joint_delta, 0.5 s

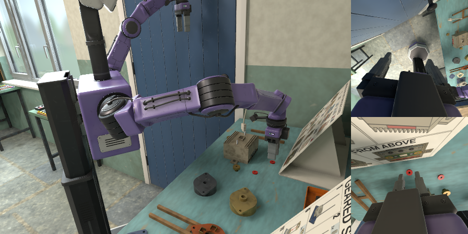R joints 111 36 47 70 -39 -82 102, 612 -298 41, 0 0 -100, -82 -57 0, 30. L joints 153 6 1 35 66 -162 68, 508 300 503, 0 0 -100, 0 -100 0, 94. Torso joints 671. Base. Camera 25 -925 543, 29 88 -37, 94 -34 -8

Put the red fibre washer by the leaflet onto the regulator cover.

R472490490490486539484500 L500500500500500500500500 B500500500
